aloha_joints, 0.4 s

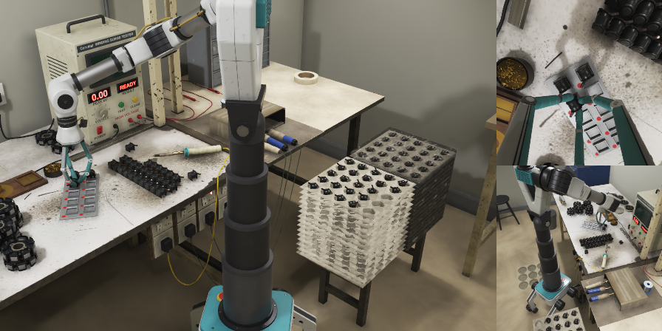R joints 55 25 -76 59 -115 72 74, 578 -114 790, -1 2 -100, -77 64 2, 18, tips 0 -20 199, 4 2 199, -19 11 199. Torso joints 512. Base. Camera -202 1388 1785, 12 -85 -51, -99 -14 0
[0.965, 0.438, -1.331, 1.033, -2.012, 1.264, 1.286, 0.10, 0.000, -0.020, 0.199, 0.004, 0.002, 0.199, -0.019, 0.011, 0.199, 0.512, 0.000, 0.000, 0.000]

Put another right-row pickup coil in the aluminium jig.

[0.965, 0.437, -1.331, 1.032, -2.012, 1.264, 1.287, 0.19, 0.000, -0.027, 0.199, 0.015, 0.008, 0.198, -0.024, 0.014, 0.199, 0.512, 0.000, 0.000, 0.000]
